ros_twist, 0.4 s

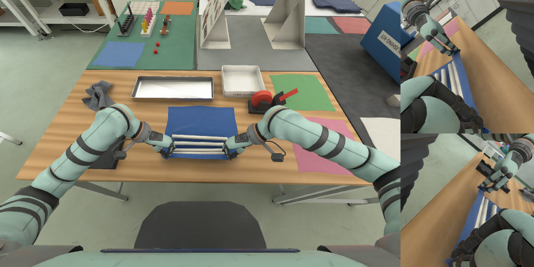R 333 -104 862, -15 5 -99, 14 99 3, 0, tips 12 33 105, 18 40 105, 4 41 106. L 339 113 862, -15 -5 -99, -14 99 -3, 0, tips 11 -33 105, 18 -39 105, 2 -39 106. Base. Head 0 52. Camera 134 0 1349, 51 0 -86, 0 -100 0

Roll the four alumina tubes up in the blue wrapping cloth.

right_twist: {linear: {x: 0.011, y: 0.000, z: 0.007}, angular: {x: 0.00, y: 0.04, z: 0.00}}
right_gripper: {position: 0.000}
right_thumb: {thumb_x: 0.000, thumb_y: 0.000, thumb_z: 0.000}
right_index: {index_x: 0.000, index_y: 0.000, index_z: 0.000}
right_middle: {middle_x: 0.000, middle_y: 0.000, middle_z: 0.000}
left_twist: {linear: {x: 0.011, y: -0.001, z: 0.007}, angular: {x: 0.00, y: 0.04, z: 0.00}}
left_gripper: {position: 0.000}
left_thumb: {thumb_x: 0.000, thumb_y: 0.000, thumb_z: 0.000}
left_index: {index_x: 0.000, index_y: 0.000, index_z: 0.000}
left_middle: {middle_x: 0.000, middle_y: 0.000, middle_z: 0.000}
cmd_vel: {linear: {x: 0.000, y: 0.000}, angular: {z: 0.000}}
head: {pan: 0.00, tilt: 0.00}
